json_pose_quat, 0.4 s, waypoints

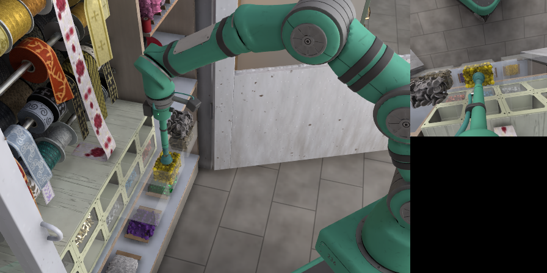R 380 -502 721, 0 0 -100, 71 71 0, 0. Camera 663 250 1566, -34 -64 -69, -88 48 -1
{"arm": {"position": [0.380, -0.502, 0.721], "rotation": [0.002, 0.382, 0.924, -0.001], "gripper": 0.000}}

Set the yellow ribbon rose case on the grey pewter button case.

{"arm": {"position": [0.370, -0.513, 0.838]}}
